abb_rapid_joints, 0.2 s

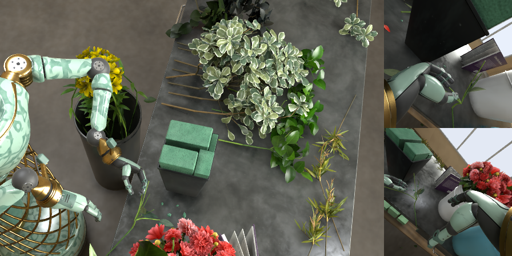R joints 153 50 67 101 105 84 -133, 392 -196 311, 0 0 -100, 100 0 0, 81, tips 13 -10 103, 18 89 104, 3 90 105. L joints 82 29 77 108 6 49 23, 491 -39 115, 44 -90 -9, -74 -41 53, 20, tips 12 -23 104, 20 -55 105, 5 -56 105. Torso joints 716. Camera 686 -571 1590, -5 47 -88, 97 22 6
T_ROB_R: MoveAbsJ [152.8,49.8,66.7,101.3,105.5,83.9,-132.6], vmax, fine, tool0;
T_ROB_R: g_MoveTo 80.6;
T_ROB_R: Set_thumb [12.6,-10.3,103.3];
T_ROB_R: Set_index [17.8,89.0,104.3];
T_ROB_R: Set_middle [3.4,89.6,105.3];
T_ROB_L: MoveAbsJ [81.9,28.6,76.6,107.8,5.7,49.1,22.9], vmax, fine, tool0;
T_ROB_L: g_MoveTo 20.0;
T_ROB_L: Set_thumb [12.4,-22.9,104.5];
T_ROB_L: Set_index [20.3,-55.4,105.2];
T_ROB_L: Set_middle [5.3,-55.6,104.9];
Set_torso [716.1];

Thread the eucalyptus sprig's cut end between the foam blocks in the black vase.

T_ROB_R: MoveAbsJ [152.8,49.8,66.7,101.2,105.5,83.9,-132.7], vmax, fine, tool0;
T_ROB_L: MoveAbsJ [82.1,26.4,76.8,105.8,6.5,49.4,22.9], vmax, fine, tool0;
T_ROB_L: g_MoveTo 20.1;
T_ROB_L: Set_thumb [12.3,-22.8,104.0];
T_ROB_L: Set_index [20.3,-55.6,105.2];
T_ROB_L: Set_middle [5.3,-55.8,105.0];
